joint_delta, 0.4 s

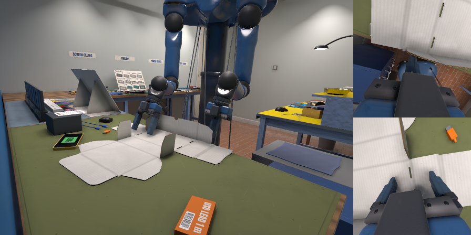R joints -19 1 99 -14 -75 30, 524 -113 20, 47 -8 -88, -17 -99 0, 88. L joints -1 -5 111 8 -92 -7, 453 180 33, 24 -14 -96, -17 -98 10, 0. Torso joints 695. Base. Camera 1169 379 272, -87 -44 -23, -46 89 4

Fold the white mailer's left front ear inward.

R498495477493532509501 L483603389488471518500 T499 B500500500
